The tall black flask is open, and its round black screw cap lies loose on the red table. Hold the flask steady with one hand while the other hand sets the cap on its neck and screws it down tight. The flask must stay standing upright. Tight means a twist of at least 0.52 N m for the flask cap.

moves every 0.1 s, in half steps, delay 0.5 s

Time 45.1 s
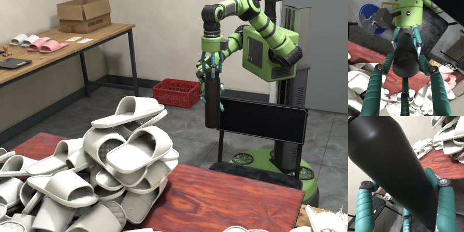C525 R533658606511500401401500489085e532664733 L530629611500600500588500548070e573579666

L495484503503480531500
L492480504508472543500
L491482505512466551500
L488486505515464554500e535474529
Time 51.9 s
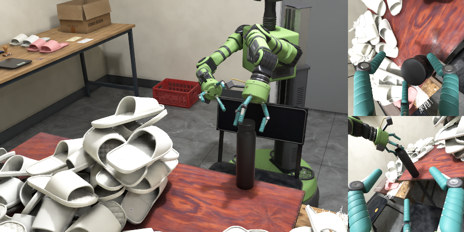C525 R534658607512500401401500488102e532665733 L548646525463576446449532580092e576601625

L531408547
L535400552
L534404549
L531416544e519450539
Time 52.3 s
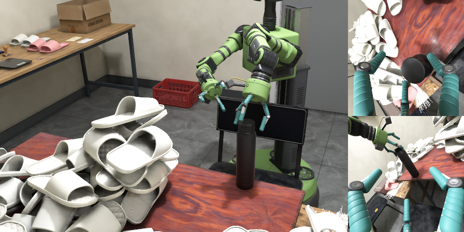C525 R534658607512500401401500488101e532665733 L549644526463576446449532580092e576600626

L523438532
L516458521
L510478510
hold
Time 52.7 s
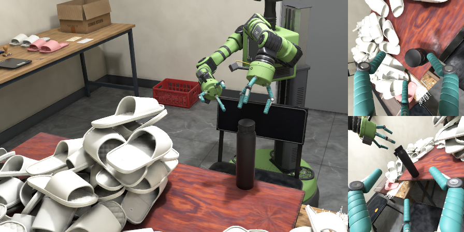C525 R534658607512500401401500488102e532665733 L554631533463576446449532580092e577591633

hold
hold
hold
hold
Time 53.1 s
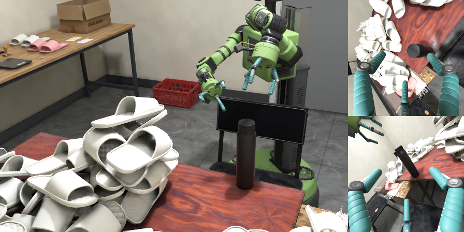C525 R534658607512500401401500488102e532665733 L558619539463576446449532580092e579584639

hold
L498502499
hold
L498502499
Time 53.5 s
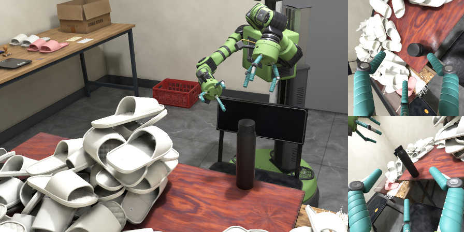C525 R534658607512500401401500488102e532665733 L558618539464576446449532580092e580583639

hold
hold
hold
hold
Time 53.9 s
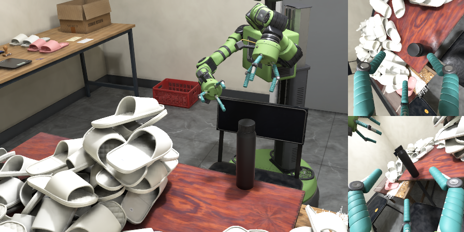C525 R534658607512500401401500488102e532665733 L558618539464576446449532580092e580584639

hold
hold
hold
hold
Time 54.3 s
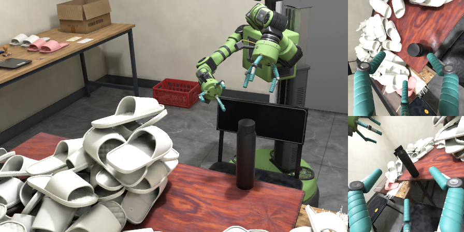C525 R534658607512500401401500488102e532665733 L558618539464576446449532580092e579584639

hold
hold
hold
hold
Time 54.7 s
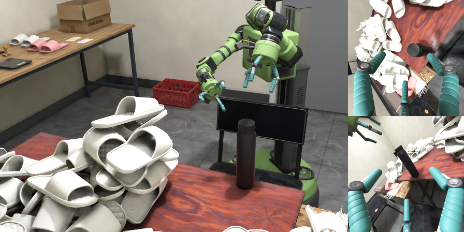C525 R534658607512500401401500488102e532665733 L558618539464576446449532580092e579584639

done
